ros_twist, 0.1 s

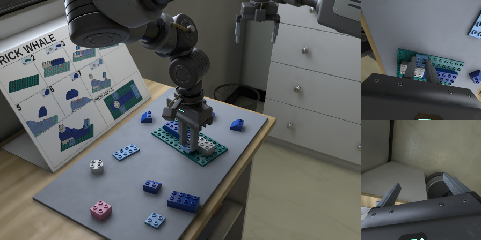R 619 -204 125, 0 0 -100, -59 -81 0, 110. L 373 254 42, 0 0 -100, 99 16 0, 25. Base. Camera -245 713 637, 68 -47 -56, -57 -82 0

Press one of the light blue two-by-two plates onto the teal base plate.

right_twist: {linear: {x: 0.000, y: 0.000, z: 0.000}, angular: {x: 0.00, y: 0.00, z: 0.00}}
right_gripper: {position: 0.110}
left_twist: {linear: {x: 0.002, y: 0.002, z: -0.018}, angular: {x: 0.00, y: 0.00, z: 0.00}}
left_gripper: {position: 0.000}
cmd_vel: {linear: {x: 0.000, y: 0.000}, angular: {z: 0.00}}
